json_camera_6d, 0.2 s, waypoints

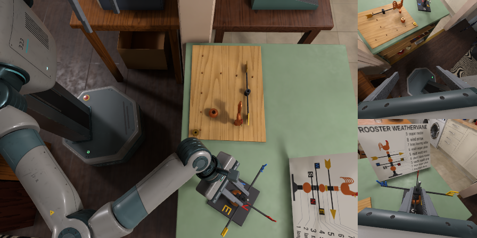R 191 240 709, 60 58 55, -58 79 -21, 25. L -267 -351 808, 19 66 73, -54 69 -49, 128. Base. Camera 1780, -6 -30 -95
{"right": {"position": [0.191, 0.240, 0.709], "rotation": [0.555, 0.191, -0.810, -0.578, 0.789, -0.210], "gripper": 0.025}, "left": {"position": [-0.267, -0.351, 0.808], "rotation": [0.824, 0.299, -0.482, -0.536, 0.689, -0.487], "gripper": 0.128}, "base": [0.000, 0.000, 0.000]}

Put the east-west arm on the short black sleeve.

{"right": {"position": [0.192, 0.247, 0.734], "rotation": [0.555, 0.191, -0.810, -0.577, 0.790, -0.209], "gripper": 0.000}, "left": {"position": [-0.267, -0.351, 0.808], "rotation": [0.823, 0.299, -0.483, -0.536, 0.689, -0.488], "gripper": 0.128}, "base": [0.000, 0.000, 0.000]}
